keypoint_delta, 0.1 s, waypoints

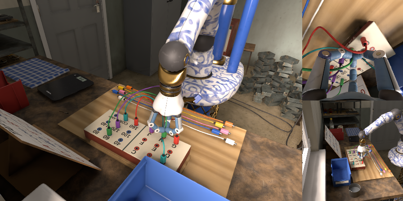R 59 437 455, -1 100 0, -29 0 -96, 2, tips 0 -9 133, 7 3 131, -8 6 133. Base. Camera 521, 2 58 82, 100 -3 0

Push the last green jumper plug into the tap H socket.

R501487500500501506497501497t500515489i484491487m518488482 B500500500
